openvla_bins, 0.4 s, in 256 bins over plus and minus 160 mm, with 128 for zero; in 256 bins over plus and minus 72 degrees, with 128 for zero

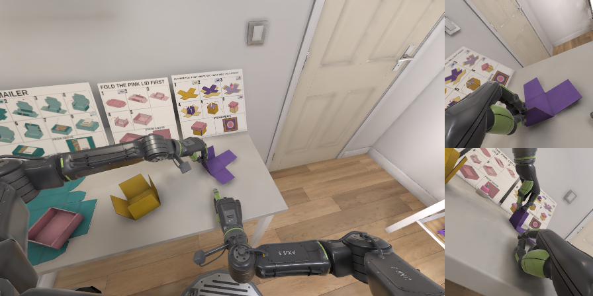R -4 217 609, -11 21 97, -14 -97 19, 0, tips 32 78 94, 29 109 122, 6 40 64, -10 37 59, -22 37 54. L -81 46 656, 15 55 82, -67 67 -33, 0, tips 15 -42 124, 27 -50 125, 7 -54 125, -10 -43 56, -22 -42 51. Base. Head 6 46. Camera 1372, 0 -69 -72

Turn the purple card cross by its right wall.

128 128 128 128 128 128 0 128 128 128 128 128 128 128 128 128 128 128 128 128 128 128 123 120 136 128 148 149 0 128 128 128 128 128 128 128 128 128 128 128 128 128 128 128 128 128 128 128 128
